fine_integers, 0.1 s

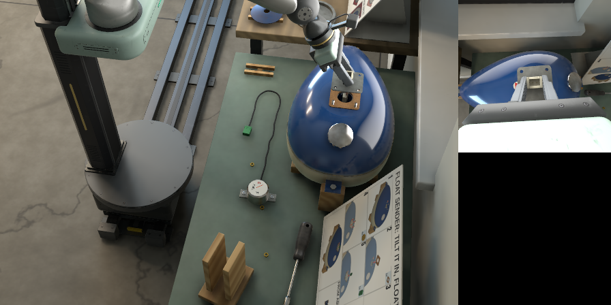R 720 -209 275, 56 -8 -82, 0 -100 10, 30. Camera 680 -1315 1399, -14 59 -80, 98 19 -4
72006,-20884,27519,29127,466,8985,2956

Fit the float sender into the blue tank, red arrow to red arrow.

71993,-21402,26219,29732,297,9263,1932
